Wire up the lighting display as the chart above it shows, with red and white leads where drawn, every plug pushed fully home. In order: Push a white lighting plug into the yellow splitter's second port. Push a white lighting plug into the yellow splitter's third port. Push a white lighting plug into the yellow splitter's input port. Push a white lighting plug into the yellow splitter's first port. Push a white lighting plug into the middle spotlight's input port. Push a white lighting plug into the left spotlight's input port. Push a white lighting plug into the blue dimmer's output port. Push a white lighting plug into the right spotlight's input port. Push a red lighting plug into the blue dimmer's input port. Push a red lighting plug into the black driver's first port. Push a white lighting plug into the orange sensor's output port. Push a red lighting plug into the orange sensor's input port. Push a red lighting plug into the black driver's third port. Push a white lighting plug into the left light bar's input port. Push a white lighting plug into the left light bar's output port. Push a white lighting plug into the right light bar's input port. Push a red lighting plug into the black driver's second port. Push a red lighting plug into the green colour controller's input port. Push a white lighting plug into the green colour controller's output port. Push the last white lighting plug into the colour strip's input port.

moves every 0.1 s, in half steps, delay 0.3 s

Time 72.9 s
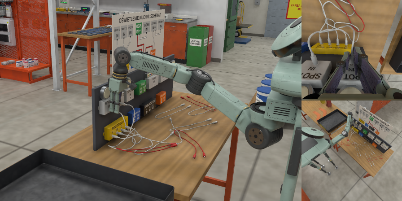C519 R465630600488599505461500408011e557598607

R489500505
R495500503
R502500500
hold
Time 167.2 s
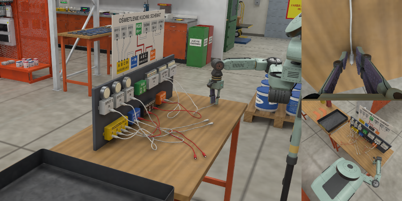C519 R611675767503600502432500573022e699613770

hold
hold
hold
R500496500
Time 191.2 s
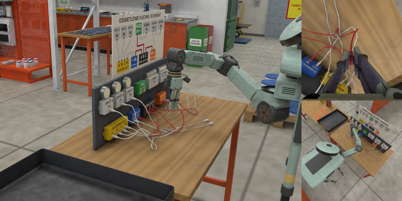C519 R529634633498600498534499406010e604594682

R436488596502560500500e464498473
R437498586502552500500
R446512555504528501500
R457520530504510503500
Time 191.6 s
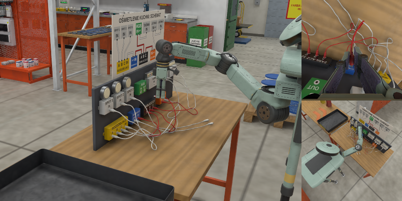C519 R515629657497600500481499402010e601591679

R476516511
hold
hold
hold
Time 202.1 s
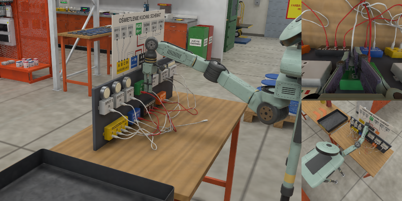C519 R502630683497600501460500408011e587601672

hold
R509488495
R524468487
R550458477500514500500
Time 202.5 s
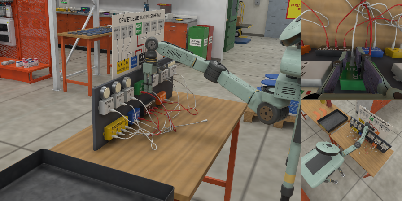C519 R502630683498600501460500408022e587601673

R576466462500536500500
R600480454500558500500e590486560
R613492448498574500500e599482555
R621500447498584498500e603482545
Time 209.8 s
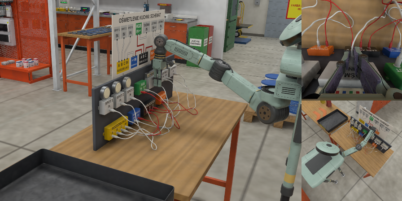C519 R515630710498600501460500408011e595602680

R502498498
R517482492
R535464485
R558454474e566476532
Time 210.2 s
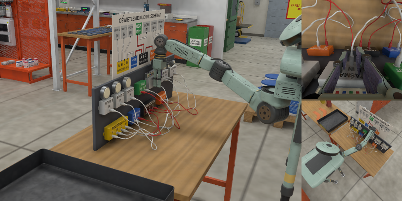C519 R515630710497600501460500408022e596602680

R574454464e584476536
R589456458e592482537
R595458455e592484532
R598460453e589486525
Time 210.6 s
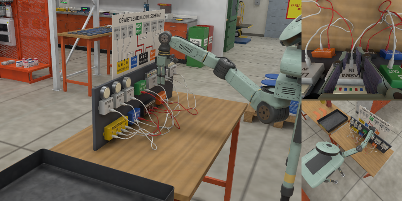C519 R522624707497600502460501408022e604599685

R593462455e581486516
R569472468e557488508
R546482478e538488501
R524492487
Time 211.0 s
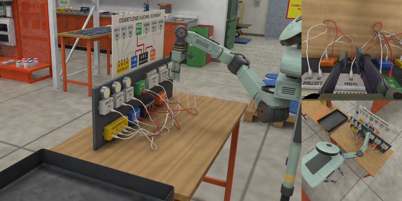C519 R542615698496600503460501409022e625595692

hold
hold
hold
hold
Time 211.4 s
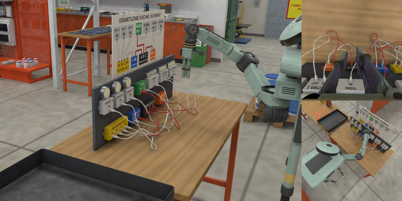C519 R553611692497600502460501408022e635593693

hold
hold
hold
hold
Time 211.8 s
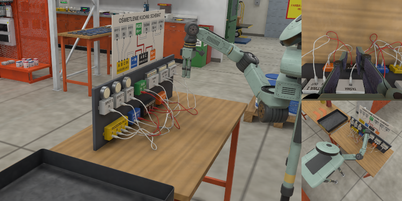C519 R553611692497600502460500408022e634593693

hold
hold
hold
hold
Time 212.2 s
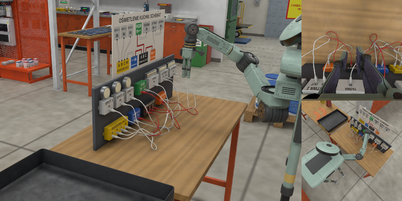C519 R553611692497600501460500408022e634593693

hold
hold
hold
hold
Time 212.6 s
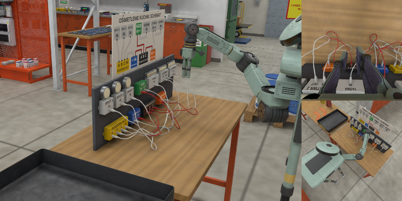C519 R553611692497600501460500408022e634593693

done
